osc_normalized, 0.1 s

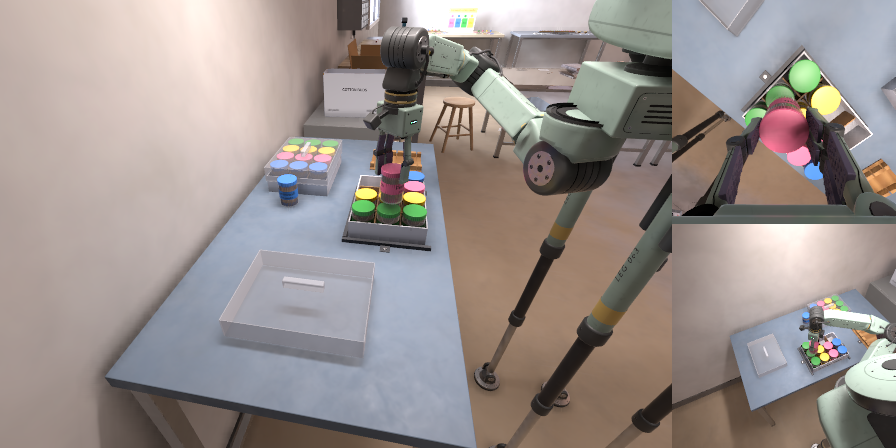R 561 -5 175, -1 1 -100, 73 -69 -1, 54. Base. Camera 546 680 506, 18 -80 -58, -98 -21 -1

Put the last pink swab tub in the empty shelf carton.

[0.081, -0.121, -0.004, 0.000, 0.000, 0.000, 0.13, 0.000, 0.000, 0.000]
